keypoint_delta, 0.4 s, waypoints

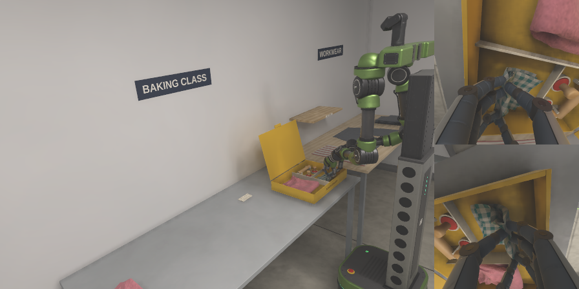R 777 969 1978, -25 97 0, 56 14 -82, 0, tips 0 -5 144, 12 7 146, -12 7 147. L 713 970 1915, 1 97 24, -79 -14 60, 0, tips 0 5 146, 12 -9 146, -12 -7 148. Base. Camera 1040, -3 32 95, 99 10 0

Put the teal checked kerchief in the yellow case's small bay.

R500500501501501497501501497t500521488i500483491m500481490 L499502500503500498503499498t500476486i500517492m500522489 B500500500
